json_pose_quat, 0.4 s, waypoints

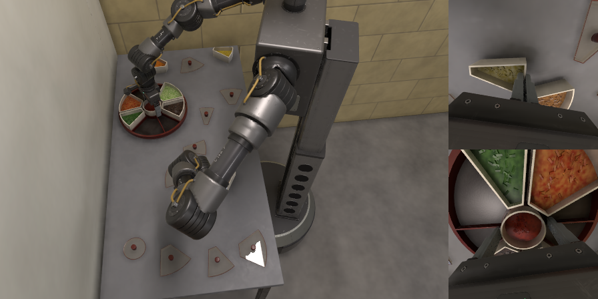R 581 -23 46, 1 0 -100, 73 -68 0, 96. L 259 365 43, 0 0 -100, 29 -96 0, 3. Base. Camera 69 909 1257, 11 -53 -84, -98 -19 0
{"right": {"position": [0.581, -0.023, 0.046], "rotation": [0.001, 0.918, 0.398, 0.003], "gripper": 0.096}, "left": {"position": [0.259, 0.365, 0.043], "rotation": [0.001, -0.989, -0.149, -0.002], "gripper": 0.003}, "base": [0.000, 0.000, 0.000]}

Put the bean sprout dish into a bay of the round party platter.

{"right": {"position": [0.575, -0.035, 0.091], "rotation": [0.001, 0.869, 0.494, 0.003]}, "left": {"position": [0.281, 0.364, 0.103], "rotation": [-0.001, -0.981, -0.194, 0.000], "gripper": 0.000}}
